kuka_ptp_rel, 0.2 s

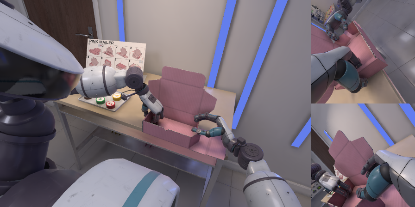R joints 46 52 -22 103 133 -33 -5, 708 -200 887, -3 98 -21, 97 8 21, 46, tips 21 25 153, 30 91 155, 6 92 155. L joints 100 39 -72 106 76 -68 -31, 715 38 829, 22 18 -96, -3 98 18, 6, tips 22 -45 151, 29 -71 153, 6 -73 153. Torso joints 358. Base. Camera 43 -249 1445, 76 30 -58, 39 -92 4

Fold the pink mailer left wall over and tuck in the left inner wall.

R: PTP_REL {A1 -0.01, A2 0.03, A3 -0.01, A4 0.07, A5 -0.02, A6 0.05, A7 0.02}
R: GRIP(47.3)
R: SET_middle({middle_x -0.6, middle_y -1.0, middle_z -1.1})
L: PTP_REL {A1 -0.25, A2 0.47, A3 0.01, A4 1.03, A5 -1.43, A6 0.84, A7 0.44}
L: GRIP(0.0)
L: SET_thumb({thumb_x -0.1, thumb_y -4.6, thumb_z -0.9})
L: SET_index({index_x -0.1, index_y 2.4, index_z -1.5})
L: SET_middle({middle_x 0.0, middle_y 2.6, middle_z -0.7})
